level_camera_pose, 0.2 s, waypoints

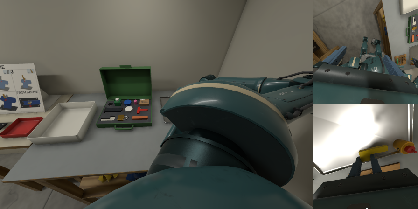R 239 474 473, -1 100 1, 100 1 -3, 27. L -327 -44 -92, 0 100 0, 50 0 87, 110. Base. Head -60 41. Camera 519, 0 65 76, 100 0 0
R560619368499600501600501497027 L418489227500600500550500587110 B500500500 E500500

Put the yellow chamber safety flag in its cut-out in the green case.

R556613368499600500599501488021
